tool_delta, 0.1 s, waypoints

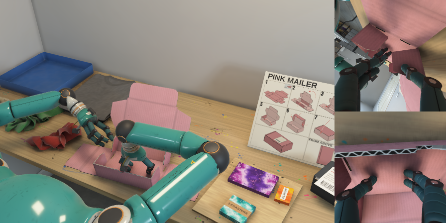R -143 932 982, 6 96 28, -93 -4 36, 58, tips 0 -38 146, 12 37 147, -12 37 146. L -264 869 1078, 68 51 -53, 31 45 84, 47, tips 0 33 146, 12 -32 147, -12 -32 147. Base. Camera 954, -2 57 82, 100 4 0

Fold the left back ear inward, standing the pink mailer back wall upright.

R505495511503501499501t500496500i500496501m500500500 L527510462500526501499t500500500i500500500m500500500 B499500500
